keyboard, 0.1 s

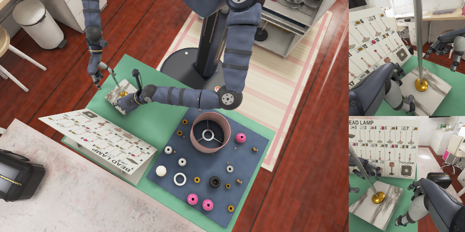R -334 1012 502, 44 82 -37, -64 0 -77, 59, tips 15 -4 125, 15 97 125, 6 43 75, -10 41 66, -22 39 59. L -229 1007 396, -19 91 37, 89 0 46, 37, tips 15 -11 113, 15 -83 114, 7 -43 73, -10 -41 64, -22 -40 58. Base. Camera 1081, 0 95 30, 100 0 0

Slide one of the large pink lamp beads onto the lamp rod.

R> x1 L> s1 x1
